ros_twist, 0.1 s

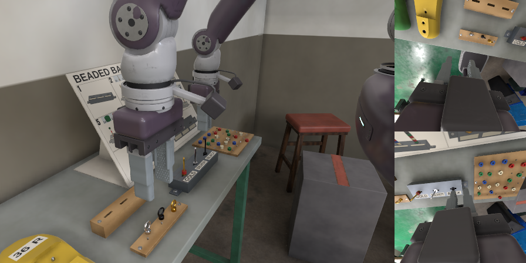R 505 -90 105, 1 0 -100, 7 -100 0, 18. L 416 270 159, 1 0 -100, 0 -100 0, 40. Base. Camera 206 540 389, 42 -82 -40, -89 -46 1

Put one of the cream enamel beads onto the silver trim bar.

right_twist: {linear: {x: 0.027, y: -0.235, z: -0.027}, angular: {x: 0.04, y: 0.01, z: 0.11}}
right_gripper: {position: 0.018}
left_twist: {linear: {x: 0.000, y: 0.000, z: 0.000}, angular: {x: 0.00, y: 0.00, z: 0.00}}
left_gripper: {position: 0.040}
cmd_vel: {linear: {x: 0.000, y: 0.000}, angular: {z: 0.00}}
